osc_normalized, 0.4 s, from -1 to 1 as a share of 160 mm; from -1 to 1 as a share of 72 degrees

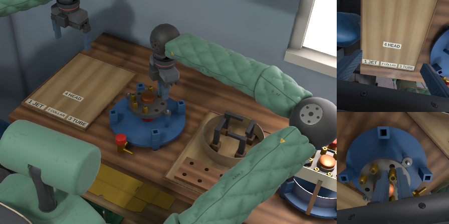R 608 -6 141, 0 -1 -100, -57 -82 0, 14. L 606 330 221, 0 0 -100, -5 -100 0, 110. Camera -453 -546 1188, 65 32 -69, 47 -88 4

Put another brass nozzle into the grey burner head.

[0.009, 0.012, -0.028, 0.000, 0.000, 0.000, 0.99, -0.004, 0.001, 0.002, 0.000, 0.000, 0.000, -1.00]
